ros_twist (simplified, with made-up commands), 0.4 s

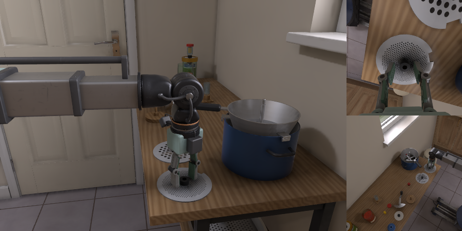R 728 -32 23, 0 0 -100, 91 42 0, 43. Base. Camera 607 -579 418, 16 91 -38, 99 -17 0

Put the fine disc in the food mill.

twist: {linear: {x: 0.000, y: 0.000, z: -0.003}, angular: {x: 0.00, y: 0.00, z: 0.00}}
gripper: {position: 0.003}
cmd_vel: {linear: {x: 0.000, y: 0.000}, angular: {z: 0.000}}
